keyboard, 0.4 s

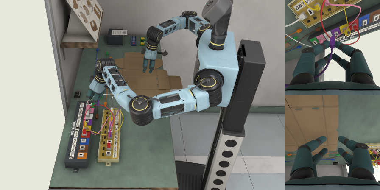R 64 990 1426, -13 99 -2, 1 -2 -100, 28, tips 19 -22 131, 19 22 131, -19 22 131, -19 -22 131. L -203 977 1131, -30 95 5, -38 -7 -92, 5, tips 19 10 129, 19 -11 130, -19 -5 128, -19 5 128. Base. Camera 1173, 2 64 77, 100 -4 0

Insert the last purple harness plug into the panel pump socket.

R> x1 L> a34 f42 s9 i3 q13 j4 x5
